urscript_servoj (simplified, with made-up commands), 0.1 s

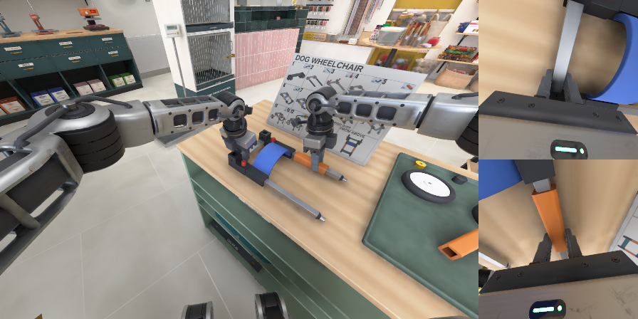R joints 91 46 -103 81 -89 94 -7, 474 -314 22, -20 -18 -96, 66 -75 0, 27. L joints 87 -2 -100 55 -88 65 8, 553 -76 18, 16 -20 -97, -76 -65 1, 23. Torso joints 280. Base. Head -7 43. Camera 122 -10 408, 72 -9 -69, -12 -99 0
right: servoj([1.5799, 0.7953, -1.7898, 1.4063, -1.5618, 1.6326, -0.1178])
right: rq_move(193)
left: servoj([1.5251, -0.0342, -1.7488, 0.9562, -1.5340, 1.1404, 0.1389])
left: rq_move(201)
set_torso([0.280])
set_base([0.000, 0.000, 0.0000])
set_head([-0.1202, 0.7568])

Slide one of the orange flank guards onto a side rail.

right: servoj([1.5717, 0.7536, -1.7826, 1.3551, -1.5559, 1.6280, -0.1281])
right: rq_move(255)
left: servoj([1.5281, -0.0333, -1.7527, 0.9654, -1.5409, 1.1365, 0.1442])
left: rq_move(255)
set_base([0.000, 0.000, -0.0003])
